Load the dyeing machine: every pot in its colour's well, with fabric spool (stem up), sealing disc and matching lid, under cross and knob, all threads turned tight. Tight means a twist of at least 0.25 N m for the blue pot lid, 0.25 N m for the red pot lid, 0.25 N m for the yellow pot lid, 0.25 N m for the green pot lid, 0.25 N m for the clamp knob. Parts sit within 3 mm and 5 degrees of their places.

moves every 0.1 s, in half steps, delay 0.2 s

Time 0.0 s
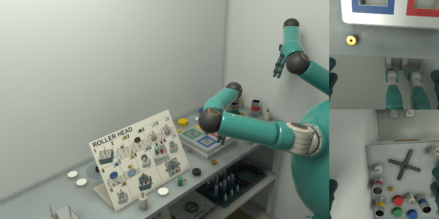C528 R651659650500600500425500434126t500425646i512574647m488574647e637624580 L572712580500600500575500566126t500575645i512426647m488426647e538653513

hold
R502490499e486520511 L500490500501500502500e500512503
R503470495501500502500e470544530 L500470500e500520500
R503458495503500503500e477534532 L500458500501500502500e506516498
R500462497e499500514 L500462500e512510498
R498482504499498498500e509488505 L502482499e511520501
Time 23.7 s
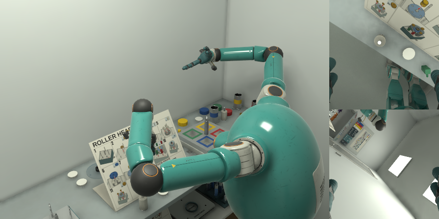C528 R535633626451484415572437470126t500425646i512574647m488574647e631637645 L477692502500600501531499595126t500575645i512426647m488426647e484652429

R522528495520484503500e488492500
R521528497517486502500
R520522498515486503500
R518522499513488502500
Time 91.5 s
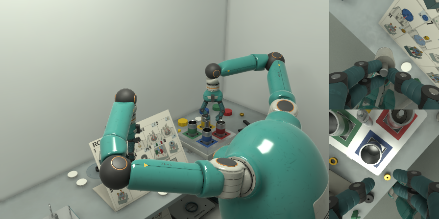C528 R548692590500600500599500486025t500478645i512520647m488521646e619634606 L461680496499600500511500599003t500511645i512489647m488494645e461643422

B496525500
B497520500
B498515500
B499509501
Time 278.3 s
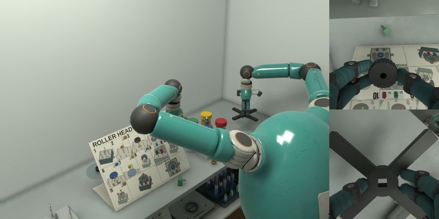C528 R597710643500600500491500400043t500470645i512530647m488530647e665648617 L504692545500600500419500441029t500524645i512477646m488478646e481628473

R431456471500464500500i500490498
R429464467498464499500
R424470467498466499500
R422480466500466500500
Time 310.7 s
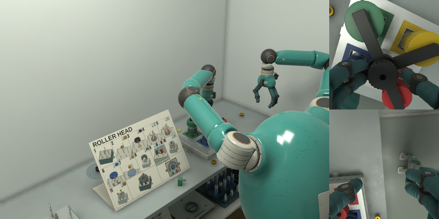C528 R617684614500600500565500424060t500461646i512538647m488538647e690636606 L548705618500600500527500596047t500532645i512469646m488468647e521646548

L498500499500386500500
L498498499500386500500
L500498500500386500500
L500500500499386497500e504484500
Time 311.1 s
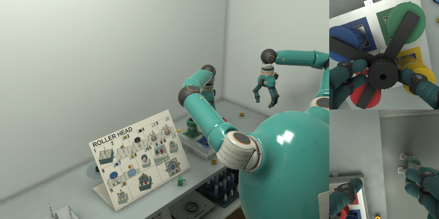C528 R617684614500600500565500424060t500461646i512538647m488538647e690636606 L547705618499600501445499584047t500532645i512469646m488468647e521644547

L500502500499386497500
L498500499500386500500
L499498497500386500500
L501500498500388500500
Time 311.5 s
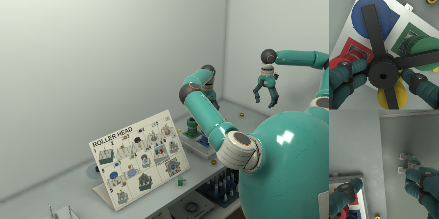C528 R617684614500600500565500424060t500461646i512538647m488538647e690637606 L547705618500600500401500513047t500532645i512469646m488468647e522641547

L500500500500396500500
L503500499500410500500
L501500498500446500500
L500500500500482500500
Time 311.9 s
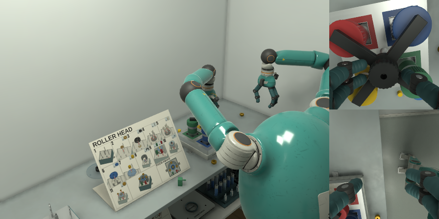C528 R617684614500600500564500424060t500461646i512538647m488538647e690637606 L547705618499600500422500438047t500532645i512469646m488468647e523639547

hold
hold
L500500500t500497501i500503501m500505500
Lt500489501i500511501m500511500
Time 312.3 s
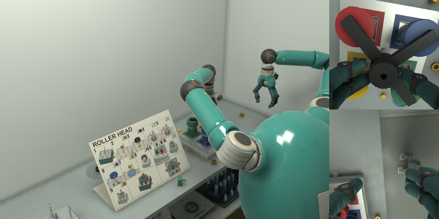C528 R617684614500600500564500424060t500461646i512538647m488538647e690637606 L547705618499600500432500426047t500532645i512469646m488468647e523639547

Lt500494499i500505499m500505499
L500500500501504498500t500498500i500503500m500503500
L500500500501532498500t500497499i500502499m500502499
L499500502500564500500t500487497i500509498m500509498
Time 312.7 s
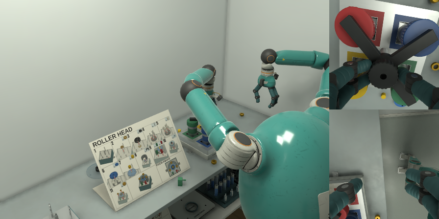C528 R617684614500600500565500424060t500461646i512538647m488538647e690637606 L547705618500600500431500427035t500527645i512475646m488475646e522639547

L501500503499590502500t500478492i500516495m500516495
L502500501499604502500t500480493i500516495m500514496
L502500501500610500500t500483494i500514496m500511497
L500500500500612500500i500514496
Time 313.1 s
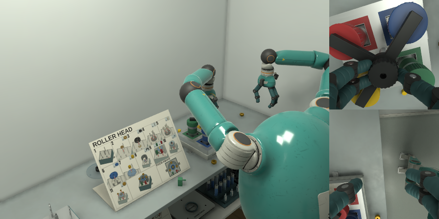C528 R617684614500600500565500424060t500461646i512538647m488538647e690637606 L547705618500600500402500481029t500524645i512477646m488478646e522641547

L500500500500612500500
L500500500500612500500t500486495i500513496m500509497
L500500500499612502500i500512497
L500500500501612503500m500509498
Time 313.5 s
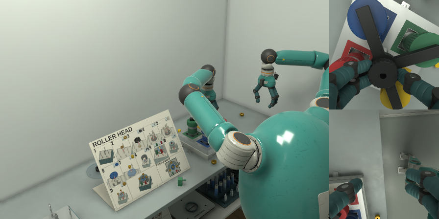C528 R617684614500600500564500424060t500461646i512538647m488538647e690637606 L547705618500600500420500560029t500524645i512476646m488478646e521643548

L500500500502612501500t500486496
L500500500500612500500
L499500502500612500500t500487496
L499500502500612500500
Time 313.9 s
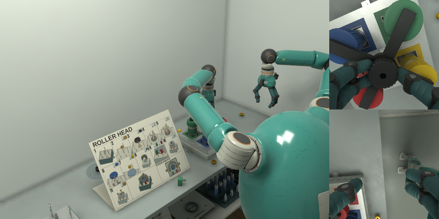C528 R617684614500600500564500424060t500461646i512538647m488538647e690637606 L548705618500600500491500600030t500524645i512476646m488478646e521645548

L499500502502612501500
L499500502502612501500t500485495i500514496m500511497
L497500501502612501500t500484494i500515495m500512496
L499500502500612500500t500483494
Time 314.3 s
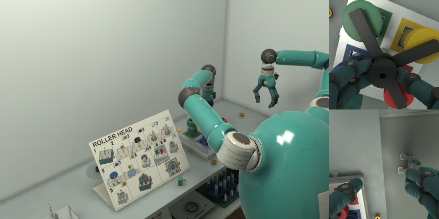C528 R617684614500600500565500424060t500461646i512538647m488538647e690637606 L548705618500600500568500573030t500524645i512476646m488478646e520647548

L499500502500612500500
L499500502502612501500t500484494i500515496
L499500502502612501500
L499500502500612500500
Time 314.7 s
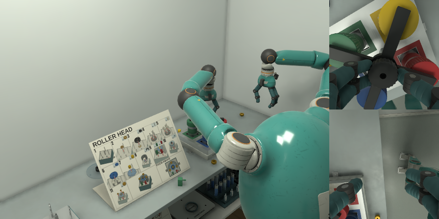C528 R617684614500600500565500424060t500461646i512538647m488538647e690637606 L548705617500600500600500498029t500524645i512476646m488478646e519649548

L499500502500612500500
L499500502500608500500
L501500503500592500500
L501500503500572500500
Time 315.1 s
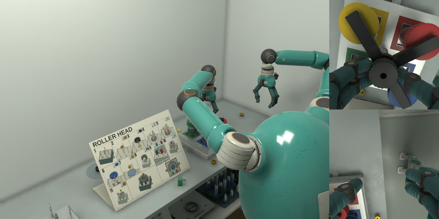C528 R617684614500600500565500424060t500461646i512538647m488538647e690637606 L548705617500600500567500426029t500524645i512477646m488479646e519650548

L502500501500554500500m500509497
L503500502500542500500
L505500503500528500500m500506498
L506500501501520498500
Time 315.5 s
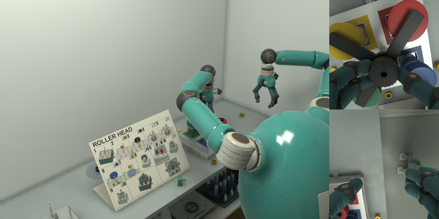C528 R617684614500600500565500424060t500461646i512538647m488538647e690637606 L547705617500600500531500405029t500524645i512476647m488481645e519650548

hold
hold
L506500501500504500500
hold
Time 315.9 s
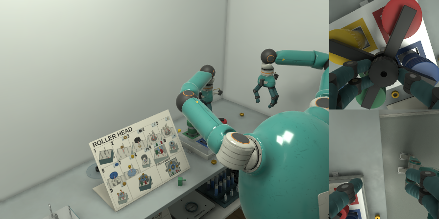C528 R617684614500600500565500424060t500461646i512538647m488538647e690637606 L547705617500600500524500403029t500524645i512475647m488481645e518651548

L506500501500506500500
L506500501500514500500
L506500501500524500500
L506500501501528498500
L506500501501526498500
L506500501500522500500i500518494
